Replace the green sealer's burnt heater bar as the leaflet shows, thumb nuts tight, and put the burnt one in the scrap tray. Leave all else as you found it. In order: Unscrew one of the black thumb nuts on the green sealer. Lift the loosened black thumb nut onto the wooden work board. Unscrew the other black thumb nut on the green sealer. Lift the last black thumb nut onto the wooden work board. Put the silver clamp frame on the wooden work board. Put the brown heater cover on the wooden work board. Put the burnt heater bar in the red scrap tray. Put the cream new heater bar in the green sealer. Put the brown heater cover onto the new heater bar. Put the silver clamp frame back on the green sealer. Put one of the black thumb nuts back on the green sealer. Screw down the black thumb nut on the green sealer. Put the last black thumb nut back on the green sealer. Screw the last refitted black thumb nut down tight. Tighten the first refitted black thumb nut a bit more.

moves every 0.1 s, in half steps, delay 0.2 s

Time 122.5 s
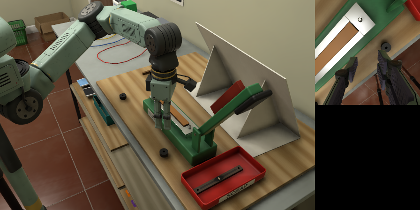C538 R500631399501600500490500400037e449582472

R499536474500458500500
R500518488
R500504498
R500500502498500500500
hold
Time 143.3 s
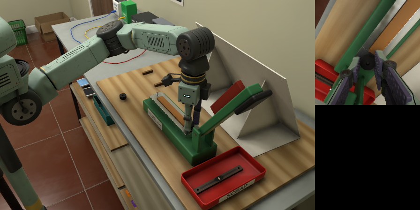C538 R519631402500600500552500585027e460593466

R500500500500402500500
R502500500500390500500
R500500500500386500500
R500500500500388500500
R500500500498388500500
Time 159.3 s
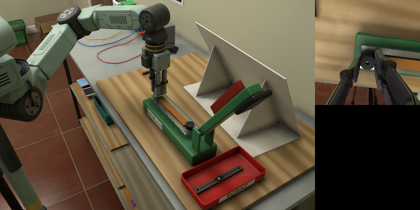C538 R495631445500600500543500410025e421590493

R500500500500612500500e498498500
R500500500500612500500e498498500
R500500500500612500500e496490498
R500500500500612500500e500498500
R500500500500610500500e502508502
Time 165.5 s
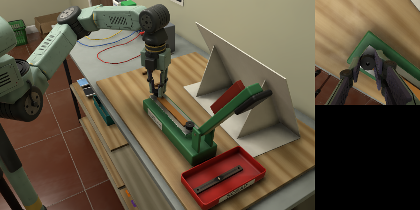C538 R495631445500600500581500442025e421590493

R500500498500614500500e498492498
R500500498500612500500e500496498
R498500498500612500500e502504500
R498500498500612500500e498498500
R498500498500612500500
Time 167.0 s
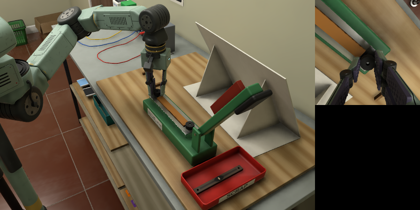C538 R495631445500600500414500550025e421590493

R500500502500610500500
R500500502502612500500e498498500
R500500500502610500500e500500500
R500500500502602500510
R500500500500546500509
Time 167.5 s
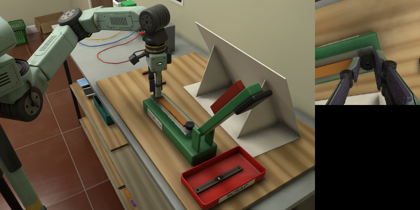C538 R495631445500600500496500600025e421590493

R500500500500478500500
R500500500500428500500
R500500500500402500500
R500500500500390500500
R500500500500390500500e484452487
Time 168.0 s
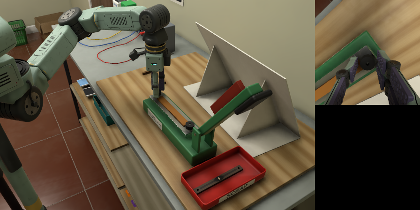C538 R495631445500600500495500600034e420588492

R500498500500390500500e490470490
R500498500500388500500e496488496
R500500500500388500500e500500500
R500500502500388500500e498498500
R500500500500388500500e500504502
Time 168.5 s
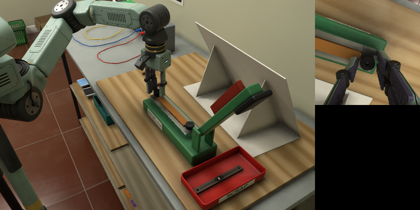C538 R495631445500600500413500549034e418582491

R500500500500388500500e498500500
R500500500500390500500e500502500
R500500500500388500500e498498500
R500500500500386500500e500502502
R500500500500386500500e498496500
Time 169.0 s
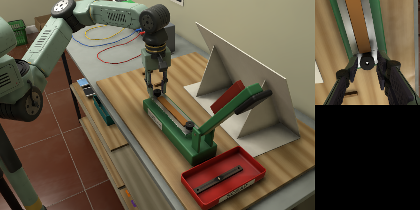C538 R495631445500600500412500452034e418582491

R500500500500388500500e500500500
R500500500500390500500e498496498
R500500500500388500500e500502500
R500500500500390500500e500498500
R500500500500388500500e502502500
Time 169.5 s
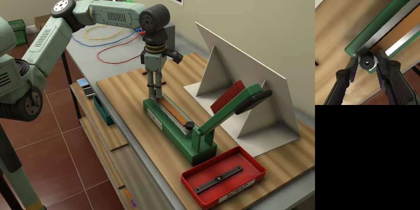C538 R495631445500600500495500400034e417582490

R500500500500390500500e500500500
R500500500500388500500e504510502
R500500500500388500500e500498500
R500500500500390500500e502504502
R500500500500390500500e500494498
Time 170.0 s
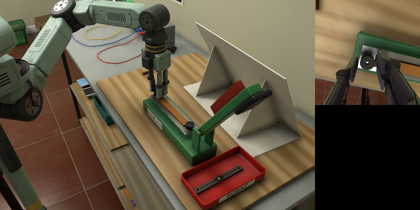C538 R495631445500600500583500444034e418582491

R500502500500388500500e502504500
R500500500500394500487e498496498
R500500500500412500500
R500498500500434500500
R500500500500464500500
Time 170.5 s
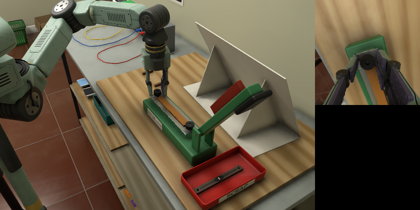C538 R495631445500600500593500537033e417580490

hold
hold
hold
hold
R500500500500546500500
R500500500500590500500e515542516
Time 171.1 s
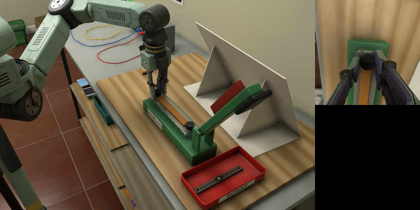C538 R495631445500600500582500557025e416578489

R500500500500612500500
R500500500500612500500
R500500500500612500500
R500500500500612500500e510524504
R500500500500612500500e504512502
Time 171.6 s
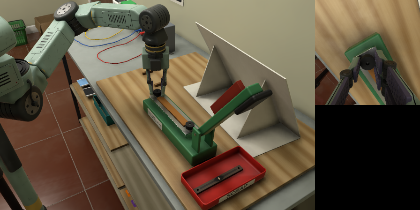C538 R495631445500600500598500479025e420589493

R500500500500612500500e502508502
R500500500500612500500e502496498
R500500500500610500500
R500500500500612500500e502498498
R500500500500612500500e504500498
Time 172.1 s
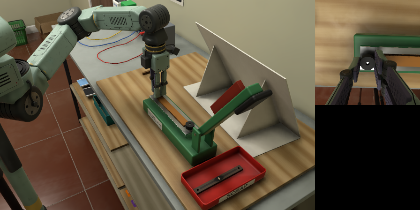C538 R495631445500600500533500406025e421591493

R500500500500612500500e498492498
R500500500500612500500e502502500
R500500500500610500500e500496498
R500500500502612500500e500498500
R500500500500614500500e504504500
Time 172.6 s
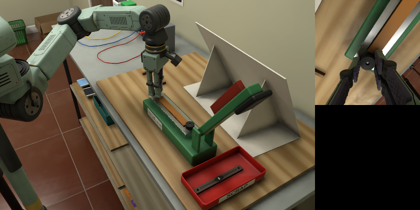C538 R495631445500600500438500421025e421590493

R500500500500610500500e500500500
R500500500500610500500e498498500
R500500500500614500500e498492498
R500500500500612500500
R500500500500612500500e498498500
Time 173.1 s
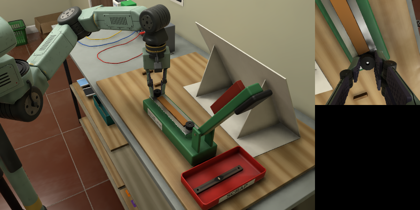C538 R495631445500600500401500511025e421590493

R500500500500612500500e502502500
R500500500500612500500e498498500
R500500500500612500500e500500500
R500500500500612500500
R500500500500612500500e504510502
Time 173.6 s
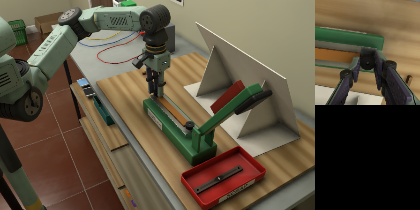C538 R495631445500600500457500591025e421590493

R500500500500600500510e498498500
R500500500500544500509
R500500500500478500500
R500500500500428500500
R500498500500400500500
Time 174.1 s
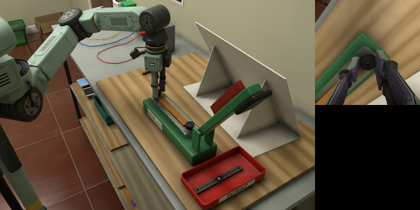C538 R495632445500600500525500597034e421590493

R500500500500392500500e482456491
R500500500500390498500e484462491
R500500500500388498500e492486496
R500500500500388500500e498496498
R500500502498388500500e504504500
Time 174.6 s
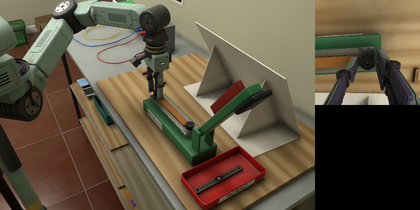C538 R495631445500600500439500579034e418582491

R500500500500390500500e498498500
R500500500500388500500e500504502
R500500500500388500500e500500500
R500500500500390500500e500502502
R500500500500388500500e498494498
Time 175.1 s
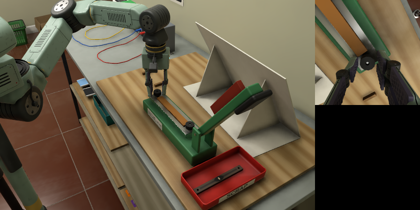C538 R495631445500600500401500490034e418582491

R500500500500390500500e500502500
R500500500500390500500e498500500
R500500500500388500500e500504502
R500500500500388500500e498496500
R500500500500390500500e498502502
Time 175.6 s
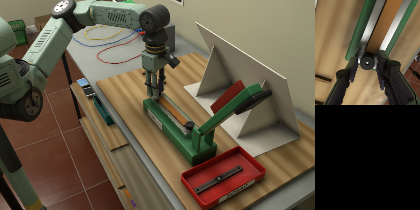C538 R495631445500600500456500410034e418582491

R500500500500388500500e498496498
R500500500500388500500e502502500
R500498500500386500500e500496498
R500500500500388500500e502502500
R500500500500390500500e500500500
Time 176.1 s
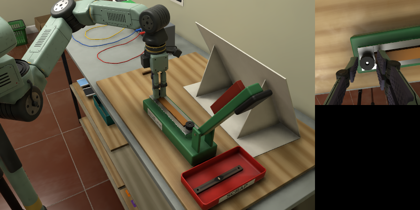C538 R495631445500600500554500416034e418582491

R500500500500388500500e502504502
R500500500500390500500e498494498
R500500500500390500500e500500500
R500500500500392500487
R500500500500412500500e494480492
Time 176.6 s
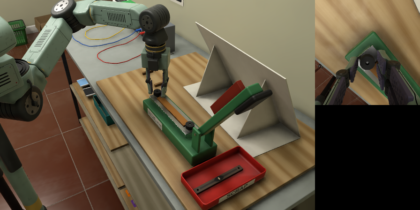C538 R495631445500600500600500500034e418582491

R498500500500436500500
R500500500500464500500
R500500500500488500500
hold
hold
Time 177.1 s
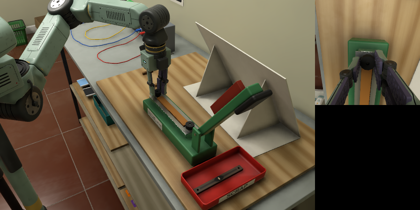C538 R495631445500600500582500557025e416578489

R500500500500546500500
R500500500500590500500
R500500500500612500500
R500500500500610500500e520548513
R500500500500612500500
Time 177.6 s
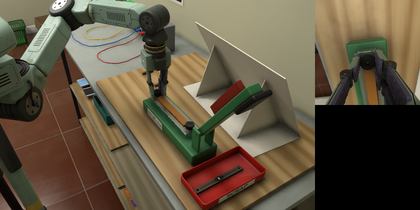C538 R495631445500600500598500519025e418583491

R500500500500610500500
R500500500500612500500e506512502
R500500500500612500500
R500500500500610500500e504500498
R500500500500612502500e500494498
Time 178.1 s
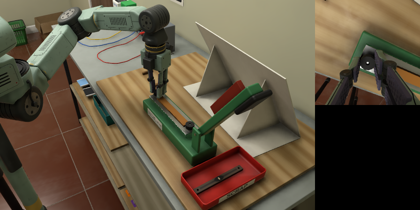C538 R495631445500600500568500427025e421591493

R500500500500612500500e496490498
R500500500500614500500e498498500
R500500498500612500500e504506500
R500500498500612500500e500500500
R500500500500612500500
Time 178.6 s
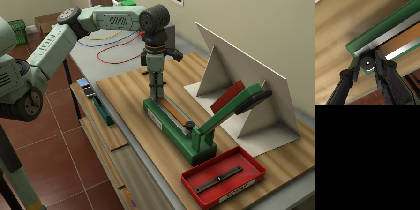C538 R495632445500600500474500403025e421591493

R500500500500610500500e502496498
R500500500500612500500e500498500
R500500500500612500500e496488498
R500500500500614500500
R500500500500612500500e500500500
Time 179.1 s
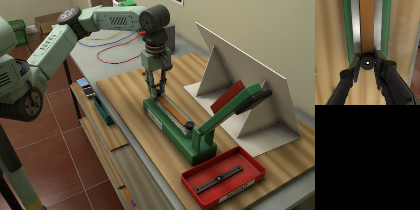C538 R495632445500600500404500471025e421590493

R500500500500612500500e500496498
R500500500500610500500e500502500
R500500500500610500500e500500500
R500500500500610500500e500498500
R500500500500612500500e494492500
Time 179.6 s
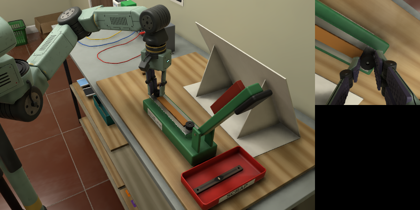C538 R495632445500600500425500566025e421591493

R500500500500612500500
R500500500500614500500
R500500500500600498510
R500500500500542498509
R500500500500480500500
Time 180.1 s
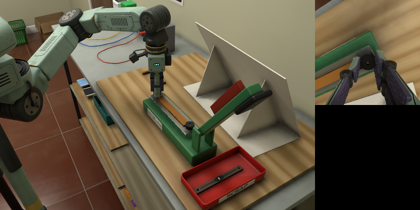C538 R495632445500600500516500599025e423595493

R500500500500428502500
R500500500500402500500e484462495
R500500500500390500500
R500500500500390500500
R500500500500390500500
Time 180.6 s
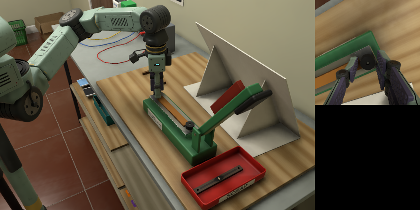C538 R495632445500600500475500597034e420588492

R500498500500388498500
R500498500500390498500e492486496
R500500500500390500500e496498500
R500502502498390500500e500506502
R500500500500388500500e498498500
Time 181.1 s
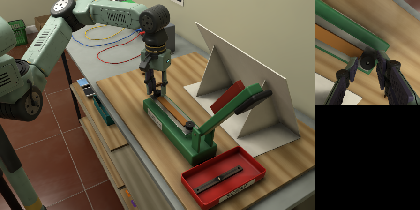C538 R495631445500600500405500531034e418582490

R500500500500388500500e500504502
R500500500500390500500e498498500
R500500500500388500500e500504502
R500500500500390500500e498498500
R500500500500390500500e500502502
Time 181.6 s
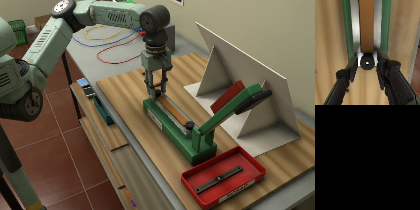C538 R495632445500600500423500436034e418582491

R500500500500390500500e498496500
R500500500500388500500e500502500
R500500500500388500500e498498498
R500500500500390500500e500502500
R500500500500390500500e500498500
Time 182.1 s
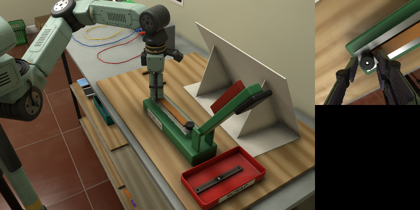C538 R495632445500600500514500401034e417582490

R500500500500390500500e502504502
R500500500500390500500e500496498
R500500500500388500500e500502500
R500500500500388500500e500496498
R500500500500388500500e502504502
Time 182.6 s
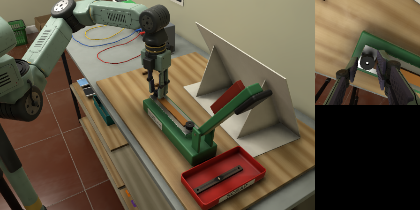C538 R495632445500600500591500458034e417582490

R500500500500392500484
R500500500500412500500
R500500500500434500500e492476490
R500500500500466500500
R500500500500488500500
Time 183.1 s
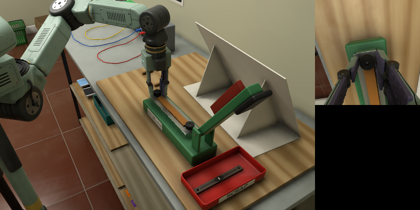C538 R495632445500600500589500546026e416578489

hold
hold
R500500500500544500500
R500500500500588500500
R500500500500608500500
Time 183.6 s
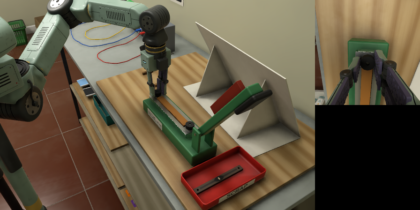C538 R495632445500600500586500552025e417579489

R500500500500612500500e519550515
R500500500500610500500
R500500500500612500500
R500500500500612500500e506512502
R500500498500608500500
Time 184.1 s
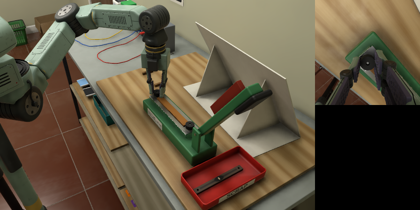C538 R495632445500600500591500458025e420590493

R500500498500608500500e498498500
R500500498500608502500e502496498
R500500498500610502500e502502500
R500500498500610500500e500500500
R500500498500612500500
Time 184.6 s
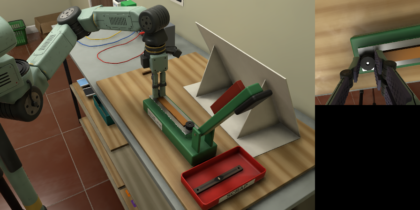C538 R495632445500600500514500401025e421591493

R500500498500612500500e500494498
R500500498500612500500
R498500498500610500500e498498500
R498500500500610500500e498498500
R498500500500610500500e502502500
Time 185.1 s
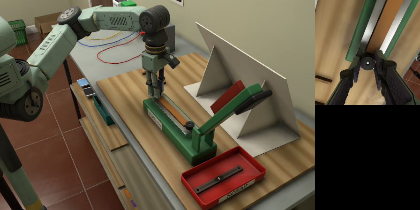C538 R495632445500600500424500435025e421591493

R498500500500608500500e498498500
R498500500500610500500e502498498
R498500500500612500500e498492498
R500500500500606500500
R500500500502580500500
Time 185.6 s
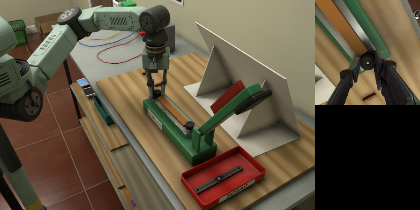C538 R495632445500600500404500529025e421590493

R500500500500554500500e500496498
R498500500500542500500e492476494
R500500500500538500500
R500500500500488500500e504510502
hold
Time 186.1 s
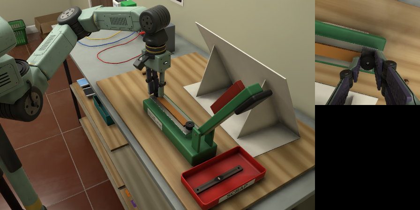C538 R495632445500600500436500577025e420589493

hold
hold
hold
R500500500500532500500
R500500500500564500500e500494498
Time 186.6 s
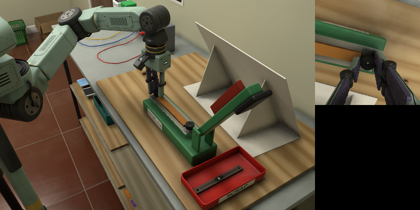C538 R495632445500600500431500572025e421591493

R500500500500572500500e496490498
R500500500500562500500
R500500500500540500500
hold
hold
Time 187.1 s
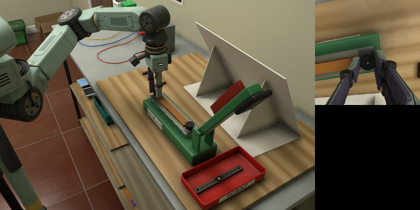C538 R495632445500600500473500596025e421591493

R502500500500502500504
R502500500500502500512
hold
hold
hold
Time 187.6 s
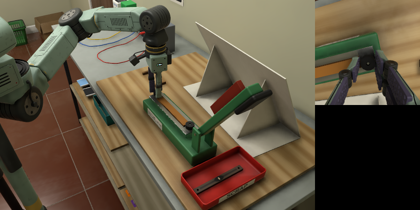C538 R495632445500600500475500597035e421592493

R498498500
R500488500
R500476498500494500500
R504466494500462500500
R506464490500428500500
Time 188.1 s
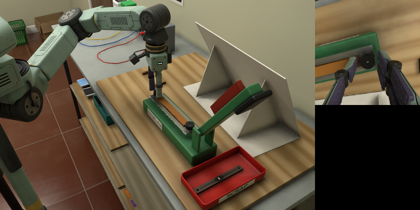C538 R495629445500600500474500596037e421590493

R511468484500408500500
R517472477500400500500
R521476469500398500500e521464475
R523482467500398500500e529482479
R523490465500396500500e535496483
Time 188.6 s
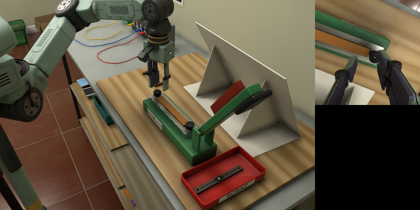C538 R498621440500600500413500549037e423578487

R523494465500396500500e531492481
R523496463500396500500e531496481
R523498463500396500500e533504483
R523502461498396500500e533502481
R521504461500396500500e535508483
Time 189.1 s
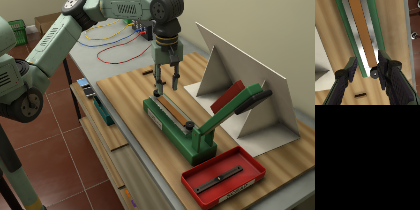C538 R504619430499600500409499458037e433577482

R521504461500396500500e531500479
R521506461500398500500e533504479
R521506461502398500500e527496477
R521506461502398500500e531504479
R521506461502396498500e529498475
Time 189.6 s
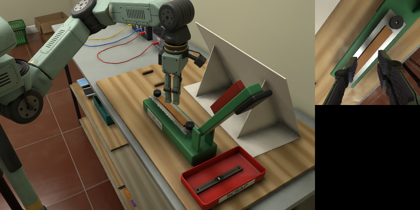C538 R510621420499600500480499402037e441578476

R519508461500398498500e531508479
R519508459500396500500e527502475
R519508461500398500500e531510475
R521508463500398500500e527502473
R519508463500400498500e527504475
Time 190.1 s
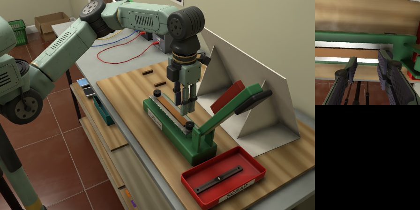C538 R515623410500600500568501426037e450579469

R517508465500408498500e525506477
R515508471500424500500e519502479
R509504484500456500500e510496486
R502500494500484500500
hold
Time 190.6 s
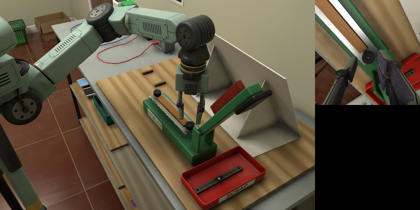C538 R519625402500600500599500489037e455579463

hold
R500514500498502498500
R500526500498504498500
R500532502
R500530500500500500481
